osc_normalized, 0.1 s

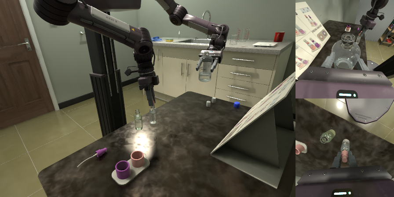R 340 -143 107, 18 -4 -98, -31 95 -9, 21. L 471 154 197, 0 -88 -47, -100 1 -1, 63. Base. Camera 727 -697 436, -54 73 -42, 82 57 -6

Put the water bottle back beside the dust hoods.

[0.003, 0.000, -0.003, 0.004, 0.052, -0.006, 0.77, 0.000, 0.000, 0.000, 0.000, 0.000, 0.000, 0.03, 0.000, 0.000, 0.000]
